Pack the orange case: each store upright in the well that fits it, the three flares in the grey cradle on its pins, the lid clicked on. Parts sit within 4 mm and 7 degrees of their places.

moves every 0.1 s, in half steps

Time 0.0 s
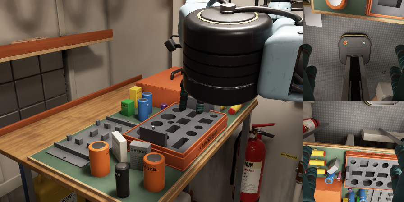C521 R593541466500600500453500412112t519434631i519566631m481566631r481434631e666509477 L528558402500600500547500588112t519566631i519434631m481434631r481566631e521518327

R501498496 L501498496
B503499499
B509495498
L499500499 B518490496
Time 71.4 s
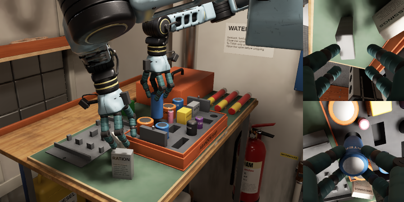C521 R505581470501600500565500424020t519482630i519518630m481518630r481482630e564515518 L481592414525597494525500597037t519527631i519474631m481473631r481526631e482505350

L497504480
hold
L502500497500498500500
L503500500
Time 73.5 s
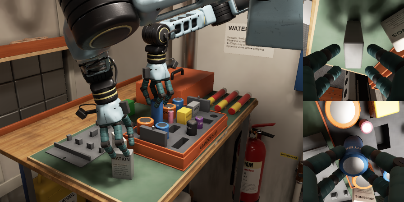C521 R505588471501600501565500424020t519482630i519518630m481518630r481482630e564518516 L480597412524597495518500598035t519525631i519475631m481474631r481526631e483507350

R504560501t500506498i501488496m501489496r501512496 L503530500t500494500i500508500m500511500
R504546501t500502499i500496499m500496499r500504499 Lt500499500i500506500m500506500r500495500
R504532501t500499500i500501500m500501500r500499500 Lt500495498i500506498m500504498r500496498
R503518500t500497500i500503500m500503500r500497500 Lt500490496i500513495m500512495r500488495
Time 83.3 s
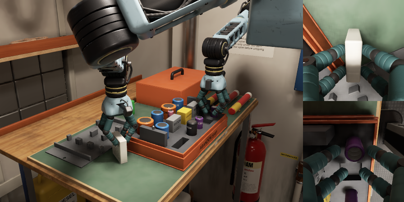C521 R554600482502600500583498444035t519475631i519526631m481518629r481482629e601520536 L476601436500600500411501454018t519517631i519483631m481483630r481517630e481516365

Lt500489495i500518492m500517493r500482492
R503498500i500498500m500505501r500496501 Lr500483493
hold
hold
Rr500499500 L503500500
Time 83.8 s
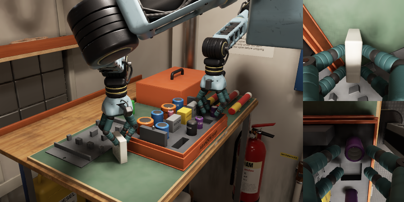C521 R554599482502600500583498444034t519475631i519525631m481524631r481476631e601520536 L476601436500600501411501454017t518516630i519484630m481483630r481516630e481516365

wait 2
R501484498500498500500 L503488500500502500500
R501466498502494501500t500494500i500506500m500507500r500493500 L503472500500506500500
R501448498503486500500t500492500i500508500m500509500r500491500e493474512 L503444500500514500500
R501440498504478501500 L506420499500526500500
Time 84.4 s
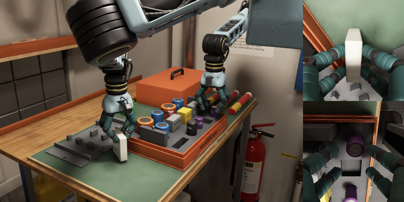C521 R554595482502600500584499446041t519471631i519528631m481528631r481472631e601518537 L476598436501600501410501457017t518516630i519484630m481483630r481516630e481515364

R495452504504476501500 L518400499499536502500
R482468507504474501500 L534390500498544499500
R460486518506468499500 L554392500498550499500
R436494530507462500500i500501500 L573402501498552499500
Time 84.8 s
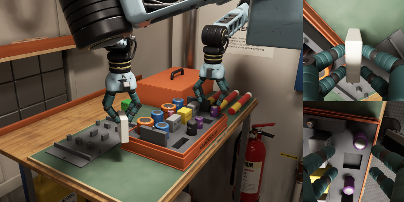C521 R551589484501600503591500459049t519467631i519532631m481533631r481468631e599515538 L480582436500600500403500477017t518516630i519484630m481483630r481516630e480509361

R419498537508456503500 L589428500498550499500
R409498543509452504500 L603452501498550499500
R404498544508450506500 L615476502498550499500e493498527
R404498544510450507500 L625488502498550499500
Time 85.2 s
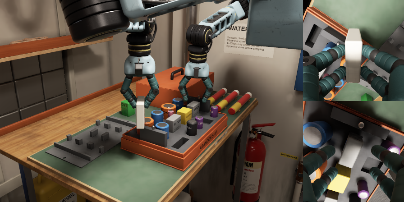C521 R538589490499600508598502483049t519467631i519533631m481533631r481467631e591513536 L494573436500600500400500504017t518516630i519484630m481483630r481516630e479507362

R404498544510450507500 L628494501498550499500
R405498545509448509500e454478489 L625498502498550499500
R404498547509448509500e455480487 L610498501500544497500
R404498547509448509500 L593502501500538497500
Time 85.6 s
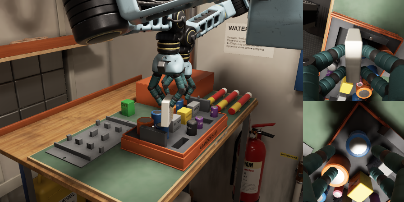C521 R522589497494599511599505511049t519467631i519533631m481533631r481467631e584510534 L513572437500600499405500530017t518516630i519484630m481483630r481516630e478509370

R403498545507450510500 L564510500500530497500
R404498544506450509500 L538524498498526499500
R403502545505450511500 L518544499500526500500
R405506545505448511500 L508560499500526500500
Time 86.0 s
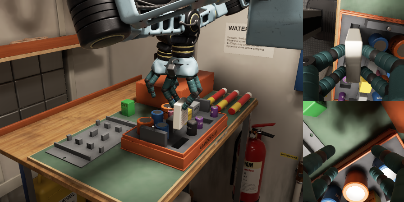C521 R506589504487599511592508537049t519467631i519533631m481533631r481467631e577509532 L521576437500600498411501545017t518516630i519484630m481483630r481516630e479512375

R405512545506448512500 L504558498500524500500
R405516545505448514500 L501544498500518500500
R407520546503450512500 L501526498500512500500
R410524546503450512500
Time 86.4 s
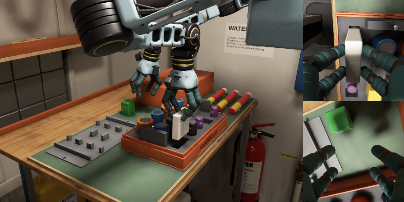C521 R491592511479597508578512562049t519467631i519533631m481533631r481467631e571510527 L521584437500600498416501554017t518516630i519484630m481483630r481516630e480515376

R419524540502456511500
R431522534502460511500
R451518523501470508500
R471512516502480507500
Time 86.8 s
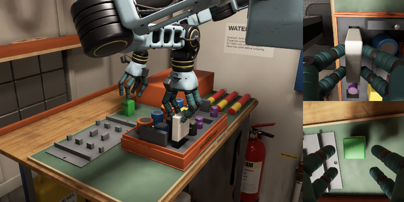C521 R479595517474596503561514578049t519467631i519533631m481533631r481467631e565513520 L521584437500600498417501556017t518516630i519484630m481483630r481516630e480515376

R486506509501488506500
hold
hold
R503500500
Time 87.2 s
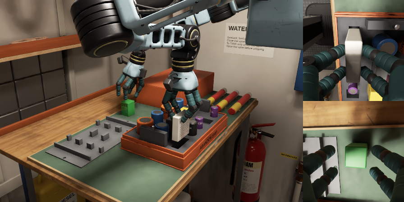C521 R476596518471596502557515581049t519467631i519533631m481533631r481467631e564514518 L522584437500600498417501555017t518516630i519484630m481483630r481516630e480515376

hold
hold
R504514498503502500500 L502510497503500500500
R502532497 L502524497
R502548497 L502542497
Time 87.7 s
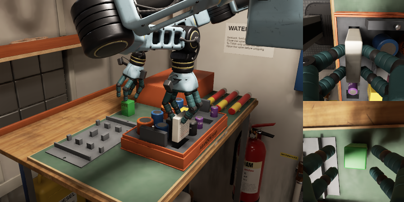C521 R477598519472596503557515581049t519467631i519533631m481533631r481467631e563515517 L521586437501600499417501555017t518516630i519484630m481483630r481516630e480515375

R502554497t500506500i500494500m500494500r500506500 L504554498
R504548498t500501500i500498500m500498500r500502500 L504556498
R503536500t500506499i500491498m500491499r500509499 L503550500t500493498i499513495m499512496r499488496
Rt500505500i500495500m500495500r500505500 L503538500t500498500i500504499m500504499r500496499
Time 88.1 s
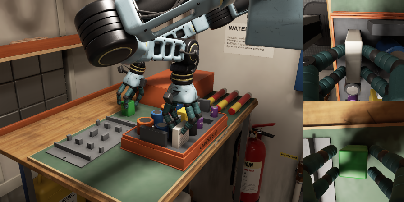C521 R476606518472596503557515581043t519470631i519529631m481529631r481471631e561520512 L521594437501600499417501555017t518516630i519484630m481483630r481516630e481519375

Ri500495500 L503526500t500501500i500499500m500499500r500501500
R504502498t499500500i500499500m500499500r500501500 Lt500503500i500497500m500497500r500503500
Rt500505499i500491498m500491498r500509498
Rt500510497i500483495m500483495r500517495
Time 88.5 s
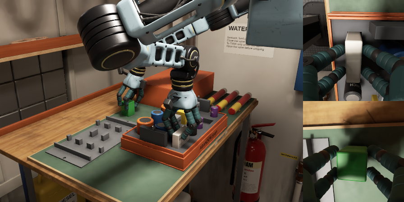C521 R476607518472596503557514581038t519472631i519527631m481527631r481473631e561520511 L522597437501600499417501555021t518519630i519481631m481481630r481519630e482520376

Rt500513496i500480494m500480494r500520494 Li500498500r500501500
Rt500512497 Lt500501500i500498500m500498500r500502500
Lt500502501i500498501m500498501
R504498498 L503498500i500498501m500498501r500502501
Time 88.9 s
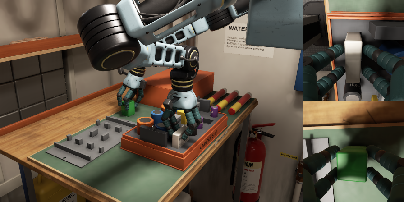C521 R476607518472596503557514581035t519474630i519525631m481526630r481475630e561520511 L522598437501600499417501555025t518521630i519479631m481479630r481521630e482520376

R504488498500502500500 L503484500500504500500
R507472498500506500500 L503466500500508500500t500506500i500494500m500494500r500507500e490478503
R517450490500516500500 L503448500500516500500t500507500i500493500m500493500r500507500
R531432481500526500500 L501440498499522502500
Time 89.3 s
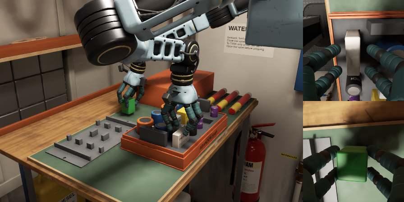C521 R477603518472596505561514578035t519474630i519525631m481526630r481475630e562518514 L521592437501600500420501560037t518527631i519473631m481473631r481527631e481518376

R550420469500538500500 L496450502499526502500
R565418461500544500500 L488466506499526502500
R576420454498550499500 L467482515497532500500
R584426450498552499500 L444492526498538503500
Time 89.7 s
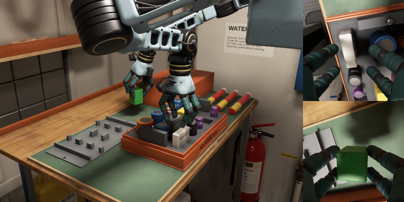C521 R485592513473596510575514564035t519474630i519525631m481526630r481475630e569510525 L520587438500600499428501570041t518529631i519471631m481471631r481528631e479514376

R587436445498552499500 L426498533498544503500
R593446444498552499500 L417498536498548503500
R595460441500552497500 L415498539498550503500
R599472439500554497500 L413498541499552504500
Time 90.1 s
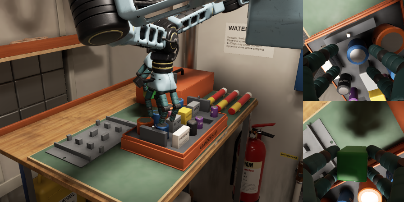C521 R501583503477596518591515538035t519474630i519525631m481526630r481475630e575506531 L505587444498600497451502587041t518529631i519471631m481471631r481528631e478510378

R600484437501554498500e516502509 L413498541499552504500
R603490437501554498500e511506505 L412500540500552503500
R603496437500552497500 L412502540502552504500
R604498435500552497500 L412508540502552504500
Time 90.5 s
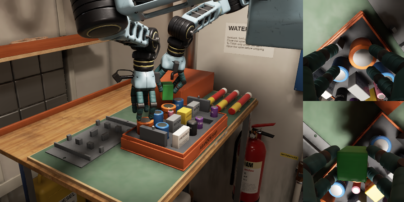C521 R517582494483596523598515510035t519474630i519525631m481526630r481475630e578507532 L491587451496600498477501597041t518529631i519471631m481471631r481528631e477508381

R604500435500552497500 L413514538501552506500
R603500437500552497500 L416522538501552506500
R603500437500552497500 L417528536501552506500
R602498435501552498500 L420536536502552504500
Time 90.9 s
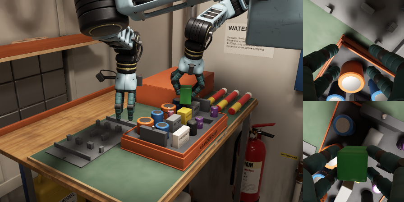C521 R533582484491596527597514483035t519474630i519525631m481526630r481475630e579512532 L478591457494600499505501600041t518529631i519471631m481471631r481528631e478508385

R596498439501550498500 L421540534502552504500
R587500445501546498500 L422546532504552505500
R568502458500538497500 L424550533504552505500
R547508470500530497500 L428552531504550505500
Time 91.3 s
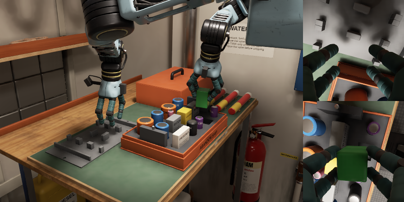C521 R545582476498596528591514460035t519474630i519525631m481526630r481475630e579518529 L465598463493600502533501594041t518529631i519471631m481471631r481528631e480511392

R527526483498526499500 L436548530504546505500
R514542491500526500500 L446544523504540505500
R507546498500522500500 L461532516502530504500
R504536498500518500500 L479522509502522504500
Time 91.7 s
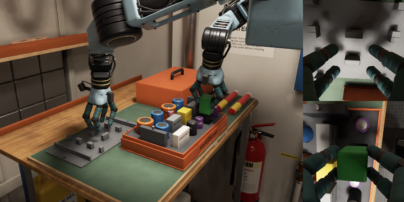C521 R548588475502596528585513449035t519474630i519525631m481526630r481475630e580522527 L456605466493600504552500586041t518529631i519471631m481471631r481528631e483515399

R502522497 L489512505
hold
hold
hold
hold
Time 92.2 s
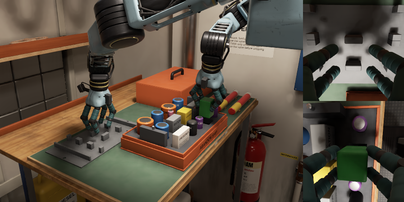C521 R548590475503596528583513446035t519474630i519525631m481526630r481475630e580524526 L455606467492600505555500583041t518529631i519471631m481471631r481528631e484516400

R502514501 L504510498
R502528501 L502520497
R503544500 L502532497502500501500
R503550500t500508498i500486496m500486496r500514496 L501534498
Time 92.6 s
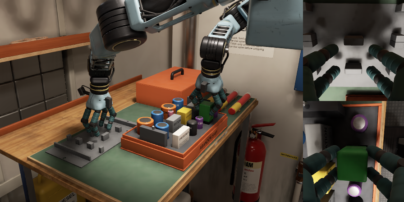C521 R548593475503596528583513446035t519474630i519525631m481526630r481475630e580525525 L455609467492600505555500583041t518529631i519471631m481471631r481528631e485517401

R503544500t500503499i500495499m500495499r500505499 L501528498
R503532500t500499500i500501500m500501500r500499500 L503520500t500494500i500506500m500506500r500494500
R503518500t500497500i500503500m500503500r500497500 L503512500t500488500i500512500m500512500r500488500
Rt500496500i500504500m500504500r500496500 Lt500488500i500512500m500512500r500488500
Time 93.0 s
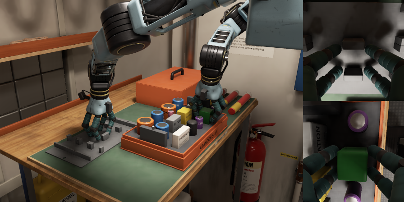C521 R548600475503596528583513446040t519472630i519528631m481528630r481472631e581527524 L455613467491599506555500583028t518521631i519478631m481478631r481522631e487520403

R501502498 L502504497t500497499i500505499m500504499r500496499
Ri500503500m500502500 L502502497t500495498i500510497m500509497r500492497
Rr500498500 Lt500490496i500517493m500516494r500485494
Ri500502500m500501500 Lt500487495i500519492m500519493r500481493
Rt500499501m500502501 Lm500518493
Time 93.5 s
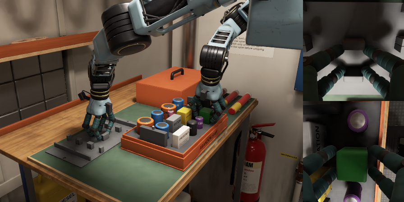C521 R548600475503596528583513446046t519469631i519531631m481531631r481469631e581527524 L455613467491599506555500583024t518520630i519480631m481480631r481520631e487520403

Li500518493
R501498498r500499501e494492501 L504498498t500489496
R501484498 L504488498
R501468498 L504474498
R504448498497500500500 L504446498
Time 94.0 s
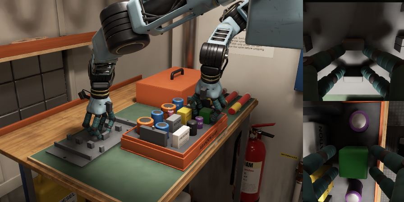C521 R547598475503596528583513446047t519468631i519531631m481532631r481468631e580526525 L455613467491599506555500583022t518520630i519481630m481480631r481520630e487519403

R504436501t500501500m500499500r500501500 L507422498
R509442509496500499500t500504499i500494500m500493499r500507499 L524398500
R515460523496500499500t500503500i500497501m500496500r500504500 L546386499
R531478552494500501500t500505499i500493499m500492498r500508498 L572388500e468436466
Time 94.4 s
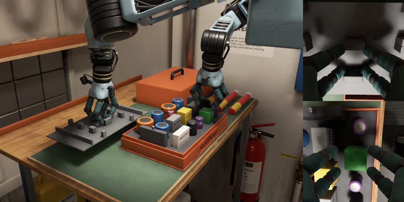C521 R548589476502597525583512445041t519471631i519528631m481528631r481472631e582522528 L458599467491599506555500583023t518520630i519481630m481480631r481520630e482512396

R546490580493500500500t500500501i500499500m500499500r500501500 L596398501
R561498604492500501500t500500501i500501500m500501500r500499500 L618422502
R570500618490502500500 L634444503500502497500
R573504625490502500500 L641468504
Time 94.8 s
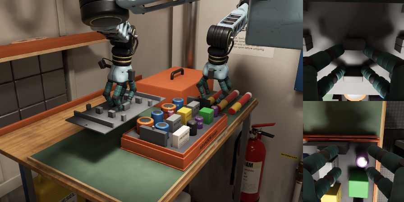C521 R557589493502598520583510445040t519472632i519528631m481528631r481473631e599515537 L476585468491599506555500583024t518520630i519480630m481480631r481520630e478504392

R574506626492502501500t500500499 L644482503
R571512626492500501500 L646492503
R571516626492500501500 L646496500
R571522626492500501500 L646498500
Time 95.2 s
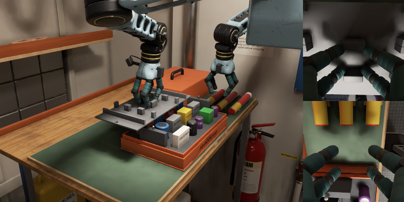C521 R568591513502599515583507444040t519472631i519528631m481528631r481472631e624505540 L499584468491599506556500583024t518520630i519480630m481480631r481520630e479505396

R573526625492500501500 L640498501
R571528623492500501500 L626498500
R571530623492500501500 L609498500
R569532622492500501500 L578500498
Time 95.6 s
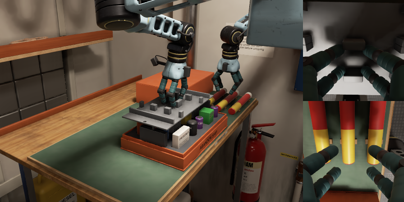C521 R579596532501600509583504444041t519472631i519528631m481528631r481472631e640498536 L519584469491599506556500583024t518520630i519480630m481480631r481520630e483507403

R568536624492502501500 L551502498
R568536621492502501500 L528502496
R566536620492502501500
R561534606493500502500
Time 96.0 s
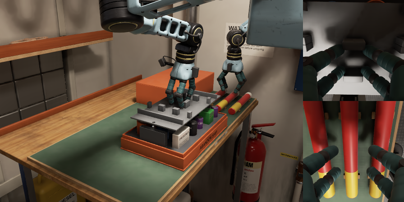C521 R588601549501600504582501443041t519472631i519528631m481528631r481472631e644496534 L523585469491599506556500583024t518520630i519480630m481480631r481520630e484509406

R553530590494500501500
R539522568
R527514547499500502500
R516508526 L500498497
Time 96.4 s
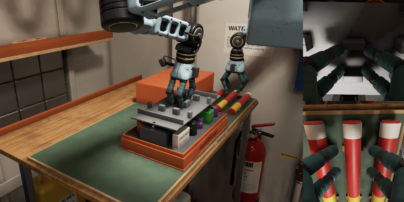C521 R596606563500600500582500443041t519472631i519528631m481528631r481472631e643497535 L523585469492599506556500583024t518520630i519480630m481480631r481520630e484509406

R509502511500500500500
R503500502
hold
hold
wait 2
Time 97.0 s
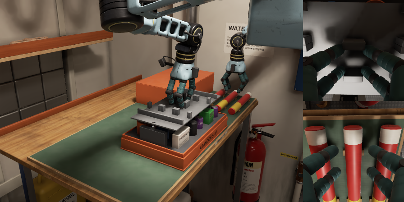C521 R596606564500600500582500443041t519472631i519528631m481528631r481472631e643497535 L523585469492599506556500583024t518520630i519480630m481480631r481520630e484509406

R501498496
R499498494 L499498494
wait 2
R501498496
hold
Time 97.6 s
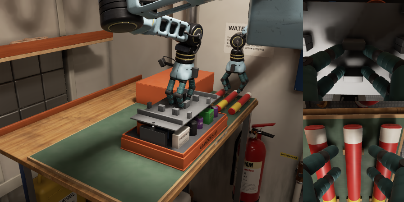C521 R596606563500600500582500443041t519472631i519528631m481528631r481472631e643497535 L523585469492599506556500583024t518520630i519480630m481480631r481520630e484509406

hold
R499510494 L501500498
R499522494500498500500 L501504498500498503500
R499532494 L500514497
R499536494 L500522497
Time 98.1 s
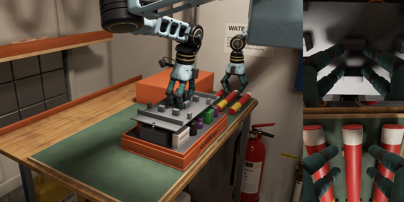C521 R596609563500600500583500444041t519472631i519528631m481528631r481472631e641498536 L523586469491599506555500583024t518520630i519480630m481480631r481520630e485509407

R501530496e475512511 L501524496500500500500
R501522496t500505500i500494500m500494500r500506500 L501520496
R500512497t500511500i500488500m500488500r500512500 L501512496
Rt500511500i500488500
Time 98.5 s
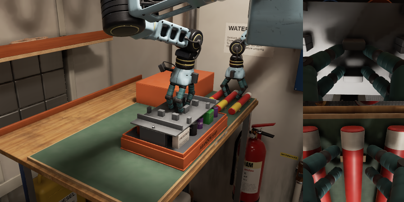C521 R596614563500600500583500444032t519476631i519524631m481524631r481476631e638500537 L523590469491599506555500583024t518520630i519480630m481480631r481520630e485511407

R500504497t500502499i500496499m500497499r500503499
R502502497t500503498i500492497m500492497r500509497
Rt500508496i500484493m500485493r500516493 Lt501489497i499517494m499518493r499482493
Rt500511496i500483493m500483493r500518493
